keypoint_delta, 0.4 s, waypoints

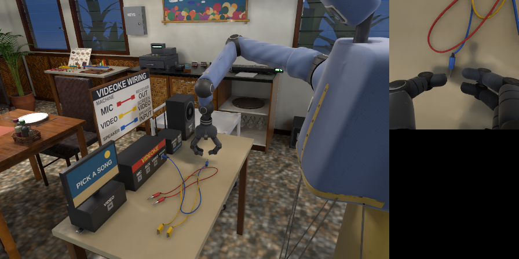R 39 686 1190, -2 100 5, -99 -2 11, 25, tips 0 -24 159, 15 23 160, -15 24 160. Base. Camera 747, -1 42 91, 100 3 0

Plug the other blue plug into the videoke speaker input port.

R504514501509499495501500503t500500499i500500500m500500500 B500500500
